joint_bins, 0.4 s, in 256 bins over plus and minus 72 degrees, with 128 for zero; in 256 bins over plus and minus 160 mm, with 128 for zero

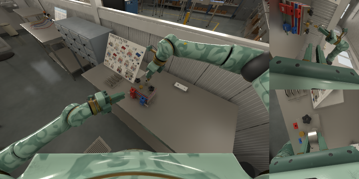R joints 91 31 -93 91 -119 81 -12, 534 -93 206, 19 24 -95, 77 -64 0, 23. L joints 6 46 -37 134 -147 25 -93, 374 63 212, 56 -81 -18, 18 -9 98, 13. Torso joints 413. Base. Head 0 52. Camera 117 0 593, 61 0 -79, 0 -100 0

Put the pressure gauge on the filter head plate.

127 124 128 122 128 127 128 0 128 128 128 128 128 128 128 31 128 128 128 128 128 128
